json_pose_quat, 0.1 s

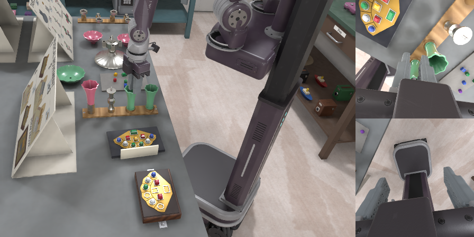R 343 -68 334, 0 0 -100, 0 -100 0, 94. L 273 394 158, 0 1 -100, 94 -33 -1, 18. Base. Camera -296 1208 906, 32 -68 -66, -84 -52 13
{"right": {"position": [0.343, -0.068, 0.334], "rotation": [0.001, 1.000, 0.000, -0.001], "gripper": 0.094}, "left": {"position": [0.273, 0.394, 0.158], "rotation": [0.006, -0.817, -0.577, -0.002], "gripper": 0.018}, "base": [0.000, 0.000, 0.000]}

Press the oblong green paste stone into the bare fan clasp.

{"right": {"rotation": [0.000, 1.000, 0.000, 0.000]}, "left": {"position": [0.316, 0.352, 0.159], "rotation": [0.000, -0.824, -0.566, -0.002]}}
